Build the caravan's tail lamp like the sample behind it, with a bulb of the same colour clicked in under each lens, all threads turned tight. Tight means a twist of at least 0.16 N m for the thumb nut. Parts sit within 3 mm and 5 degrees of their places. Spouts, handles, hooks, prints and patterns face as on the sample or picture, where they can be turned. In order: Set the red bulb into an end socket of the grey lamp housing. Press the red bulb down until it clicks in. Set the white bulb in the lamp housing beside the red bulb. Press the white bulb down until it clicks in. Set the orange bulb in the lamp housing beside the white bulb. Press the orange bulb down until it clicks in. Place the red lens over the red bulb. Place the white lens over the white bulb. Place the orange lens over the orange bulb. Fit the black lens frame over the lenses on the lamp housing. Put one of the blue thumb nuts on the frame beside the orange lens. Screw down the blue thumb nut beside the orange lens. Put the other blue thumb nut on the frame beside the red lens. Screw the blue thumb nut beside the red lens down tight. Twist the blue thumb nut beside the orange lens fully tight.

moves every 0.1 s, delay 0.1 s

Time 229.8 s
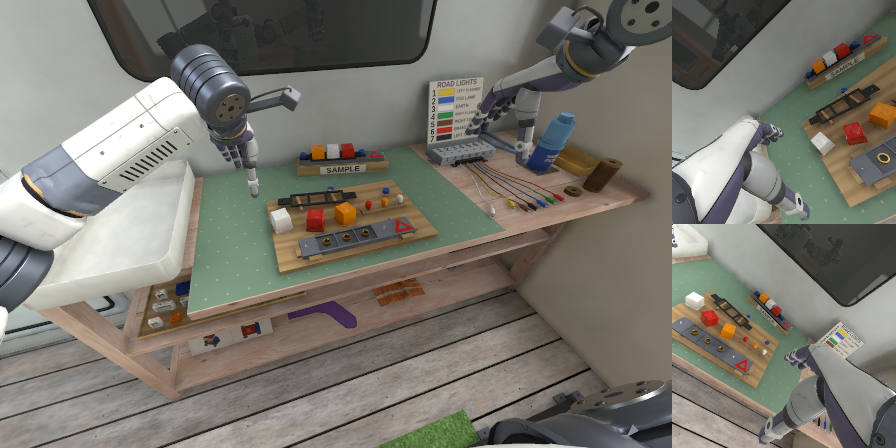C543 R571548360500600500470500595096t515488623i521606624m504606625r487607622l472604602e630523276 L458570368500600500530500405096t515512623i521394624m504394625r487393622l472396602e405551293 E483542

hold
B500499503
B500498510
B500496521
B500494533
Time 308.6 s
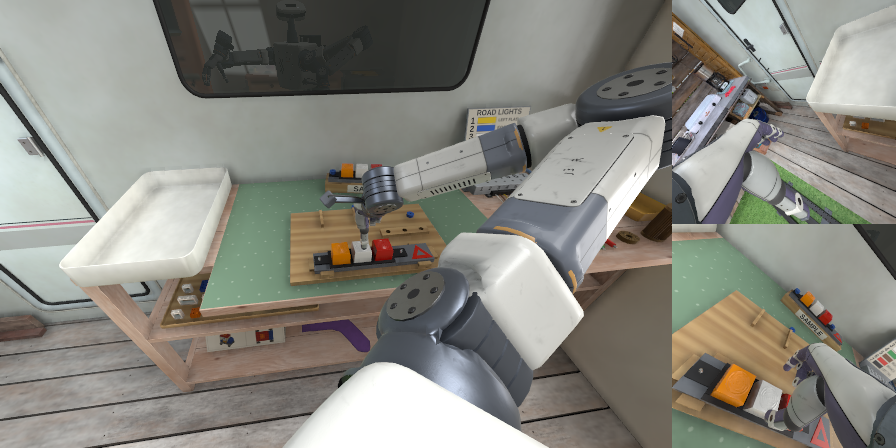C539 R518609381502600500496500600039t515510625i515585626m506544574r490540566l478539559e588522329 L378571304500600500585500448096t515512623i521394624m504394625r487393622l472396602e387553214 E441539

R500501522500514500500t500509500i500491500
R500502526501516500500t500502499i500496499m500500499
R500503528501518500500t500501500i500496500m500499500
R500504530500519500500t500500499i500496500
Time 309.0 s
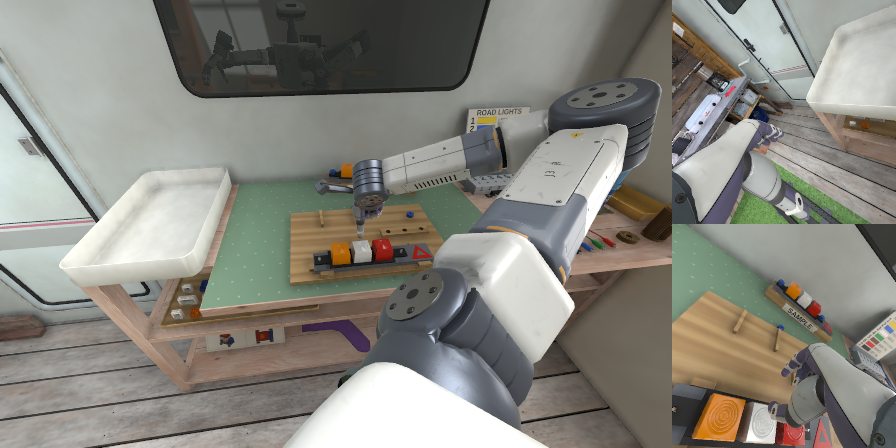C539 R518610389501600500515500599026t515518624i515575625m506544574r490540566l478539559e585526335 L378571304500600500585500448096t515512623i521394624m504394625r487393622l472396602e387553214 E441539

R500505531500521500500t501507499i501491499m500500499r500500499l501501499
R500505531500521500500t500502500i500497500m500501500r500500501l501500500
R500505531501521500500t500501501i500502500r500500501
R500505531501521500500i499504500m500500501l500500501
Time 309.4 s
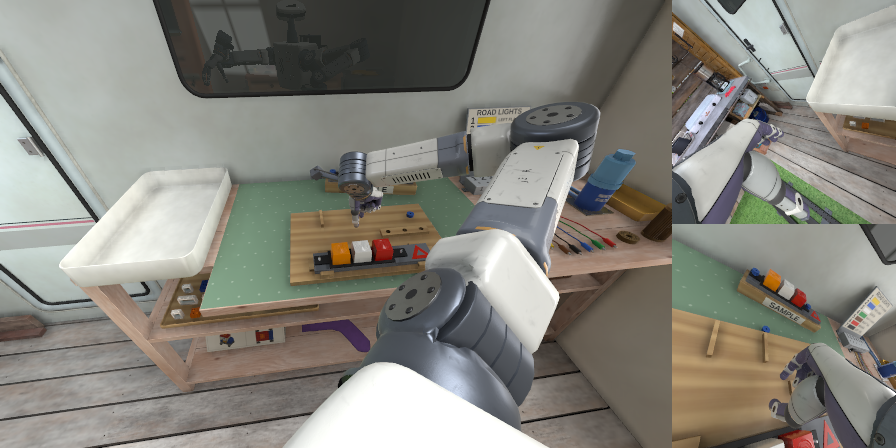C539 R518611401501600499542500591020t515521624i516570625m506544573r490540566l479539559e580535344 L378571304500600500585500448096t515512623i521394624m504394625r487393622l472396602e387553214 E441539

R500506531501521500500
R500506531500520500500
R500507532500520500500
R500506532501520499500
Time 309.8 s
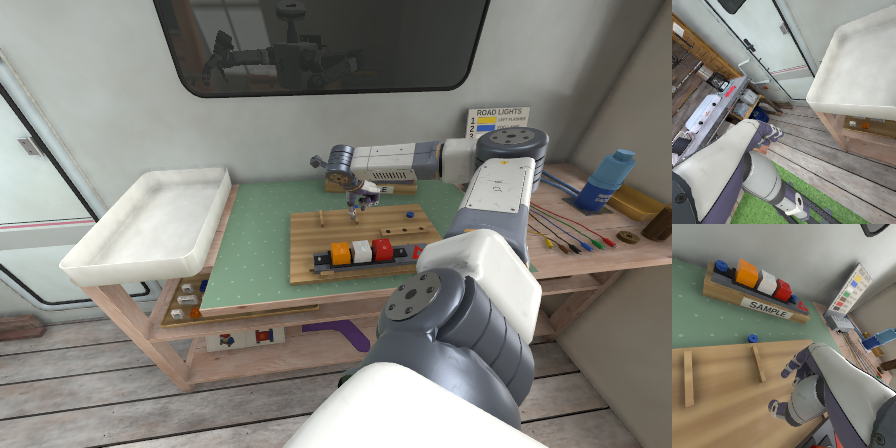C539 R518613412500600499562500578022t515521625i515573625m506544574r490540566l479539560e573545351 L378571304500600500585500448096t515512623i521394624m504394625r487393622l472396602e387553214 E441539

R499507531501521499500
R500507531501521500500
R500508531501520500500
R500509531501520500500
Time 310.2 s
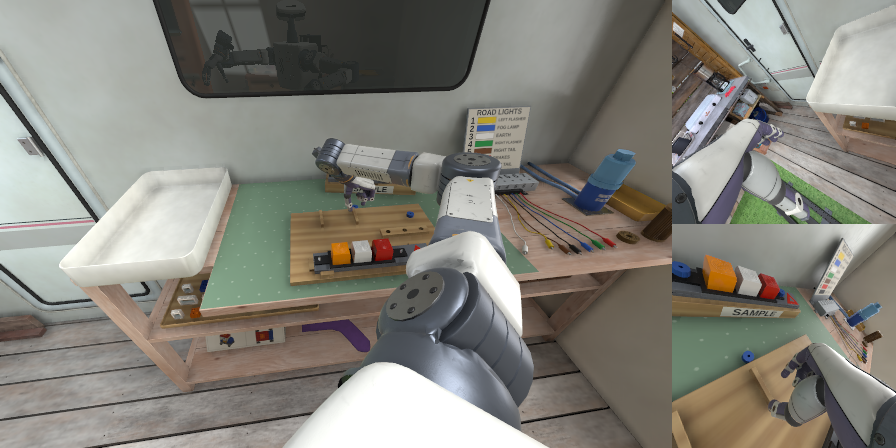C539 R518616425500600499583500555022t515521625i515573625m506544574r490540567l479539560e562558357 L378571304500600500585500448096t515512623i521394624m504394625r487393622l472396602e387553214 E441539

R500510531500520500500
R500511531501520500500e452520511
R500512528501519500500
R500512524501516499500
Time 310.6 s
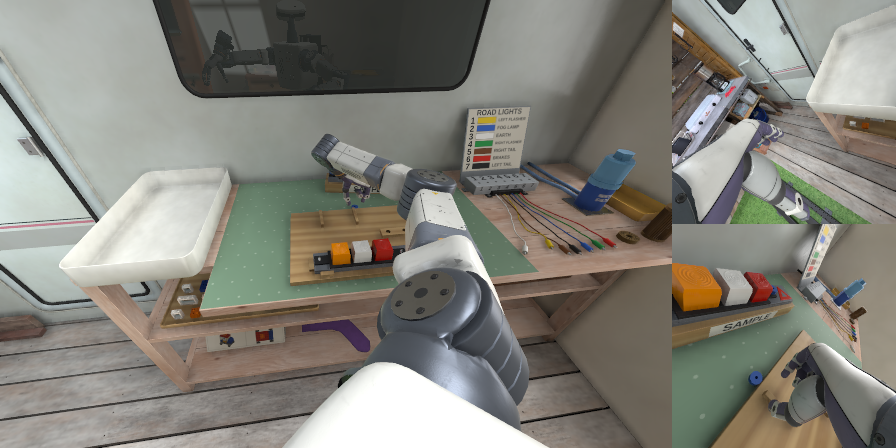C539 R518620437500600499595500532022t515521625i515573625m506544574r490540567l479539560e546569362 L378571304500600500585500448096t515512623i521394624m504394625r487393622l472396602e387553214 E441539

R500512518501512499500
R500510512501508499500
R501509508501505500500
R501506504
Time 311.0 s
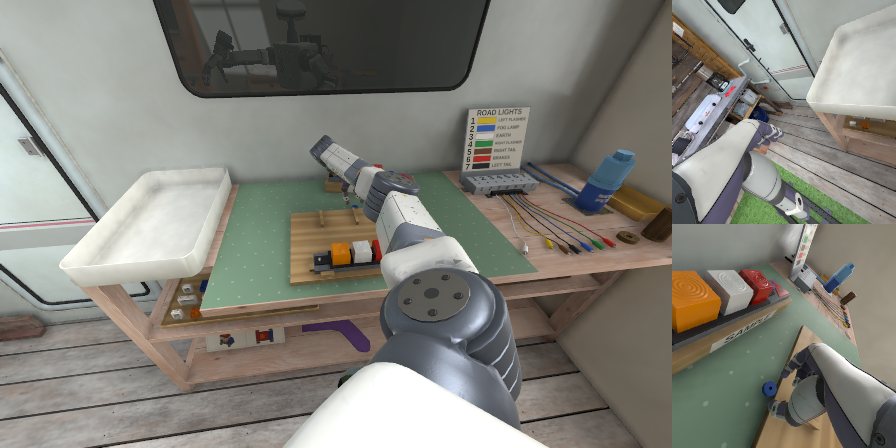C539 R518624443500600499598500518022t515521625i515573625m506544574r490540567l479539560e529571363 L378572304500600500585500448096t515512623i521394624m504394625r487393622l472396602e388553214 E441539

hold
R500501501
hold
hold
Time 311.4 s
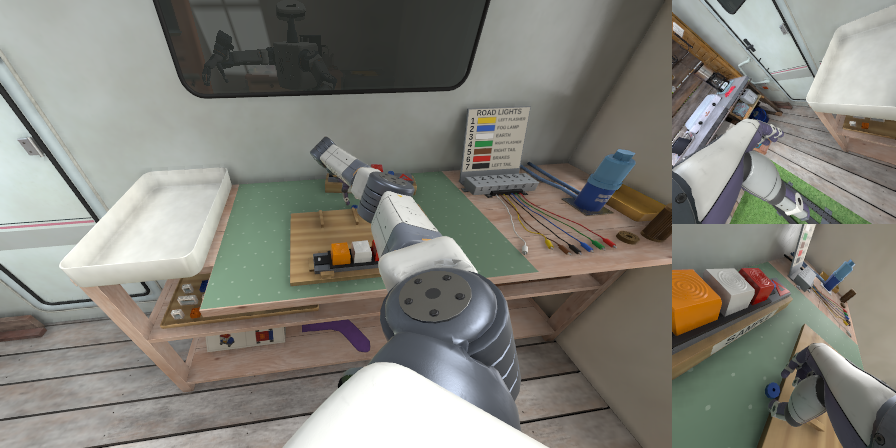C539 R518626444500600500599500516022t515521625i515573625m506544574r490540567l479539560e526572364 L378571304500600500585500448096t515512623i521394624m504394625r487393622l472396602e387553214 E441539

hold
R500502500
R500505500
R500509500
R500512500
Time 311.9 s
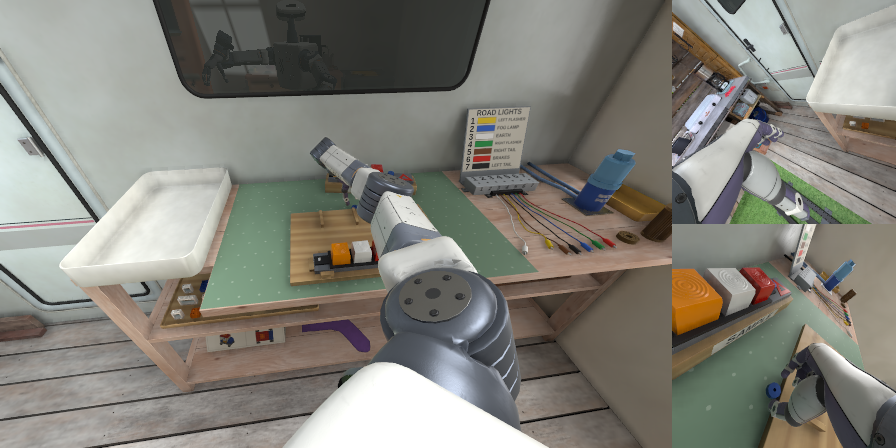C539 R518627444500600500599500516022t515521625i515573625m506544574r490540567l479539560e526572364 L378571304500600500585500448096t515512623i521394624m504394625r487393622l472396602e387553214 E441539

R500511500
R500508501
R500505500
hold
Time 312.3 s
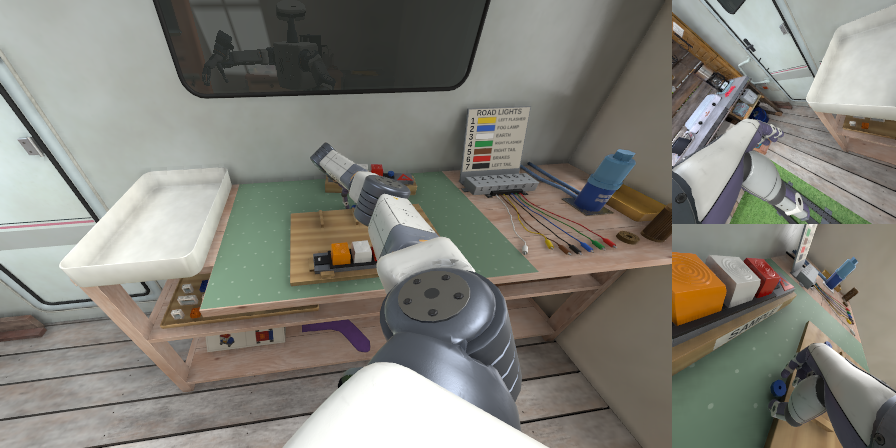C539 R518630444500600500599500516022t515521625i515573625m506544574r490540567l479539560e524573363 L378571304500600500585500448096t515512623i521394624m504394625r487393622l472396602e387553214 E441539

R500501500
hold
hold
hold
